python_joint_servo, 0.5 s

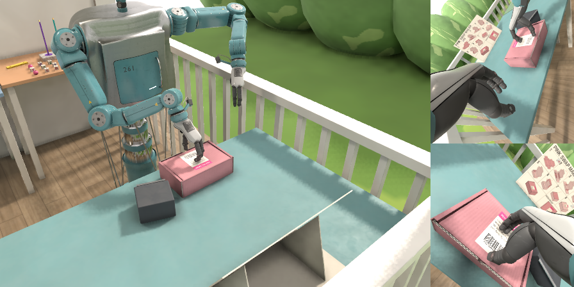R joints 39 -1 -45 91 3 -92 42, 490 9 853, -13 0 -99, 99 8 -13, 57, tips 15 11 125, 21 83 125, 4 84 125. L joints 74 87 -84 129 71 -42 13, 396 303 943, -1 0 -100, -82 57 0, 40, tips 15 -19 124, 21 -75 125, 4 -74 125. Torso joints 319. Base. Camera 1444 -595 1628, -67 50 -55, 61 79 -2
right.servo_j([0.672, -0.026, -0.789, 1.586, 0.045, -1.603, 0.726])
right.gripper.move(0.057)
right.move_thumb(0.015, 0.011, 0.125)
right.move_index(0.021, 0.083, 0.125)
right.move_middle(0.004, 0.084, 0.125)
left.servo_j([1.284, 1.516, -1.462, 2.250, 1.234, -0.726, 0.224])
left.gripper.move(0.040)
left.move_thumb(0.015, -0.019, 0.124)
left.move_index(0.021, -0.075, 0.125)
left.move_middle(0.004, -0.074, 0.125)
torso.move(0.319)
base.move(0.000, 0.000, 0.000)

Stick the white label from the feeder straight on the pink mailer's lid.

right.servo_j([0.663, -0.021, -0.798, 1.599, 0.033, -1.607, 0.730])
right.gripper.move(0.063)
right.move_index(0.022, 0.093, 0.125)
right.move_middle(0.005, 0.086, 0.126)
left.servo_j([1.285, 1.515, -1.461, 2.248, 1.236, -0.728, 0.222])
left.move_index(0.021, -0.074, 0.126)
